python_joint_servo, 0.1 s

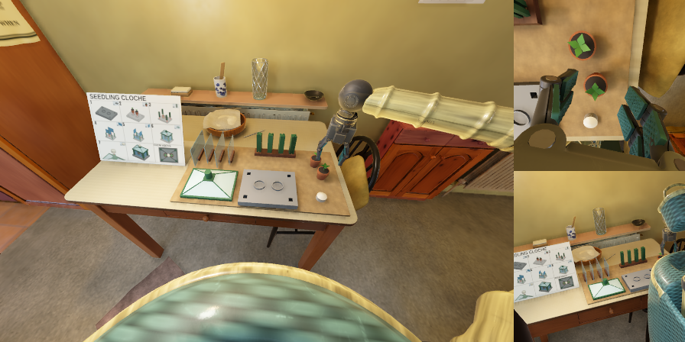R joints 109 55 78 116 101 89 -102, 658 -229 882, 0 0 -100, -31 -95 0, 70. Torso joints 470. Camera 131 7 1319, 69 7 -72, 9 -100 0
arm.servo_j([1.905, 0.955, 1.360, 2.019, 1.770, 1.545, -1.787])
arm.gripper.move(0.070)
torso.move(0.470)

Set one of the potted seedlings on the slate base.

arm.servo_j([1.902, 0.955, 1.355, 2.023, 1.760, 1.539, -1.784])
